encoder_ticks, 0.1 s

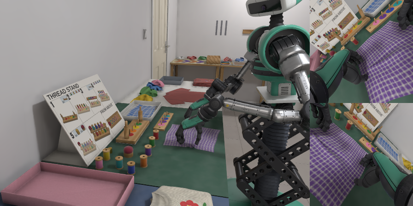R joints 35 6 -71 103 -3 -88 65, 382 124 26, 0 4 -100, 99 14 0, 52, tips 15 13 125, 21 80 125, 4 81 126, -12 81 122, -27 83 109. L joints -21 42 13 122 42 -58 5, 395 331 24, -1 -4 -100, -99 15 0, 45, tips 15 -17 125, 21 -77 125, 4 -77 125, -12 -78 122, -28 -79 109. Torso joints 254. Base. Camera 331 1307 496, 21 -93 -30, -97 -22 1
2447,2119,1242,3217,2009,1050,2791,52,15,13,125,21,80,125,4,81,126,-12,81,122,-27,83,109,1811,2531,2192,3442,2531,1388,2110,45,15,-17,125,21,-77,125,4,-77,125,-12,-78,122,-28,-79,109,254,0,0,2048

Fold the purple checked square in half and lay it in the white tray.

2447,2119,1242,3217,2009,1050,2791,53,15,13,125,21,80,125,4,81,126,-12,81,122,-27,83,109,1827,2533,2176,3426,2526,1388,2111,45,15,-16,125,21,-77,125,4,-77,125,-12,-78,122,-28,-79,109,254,0,0,2048
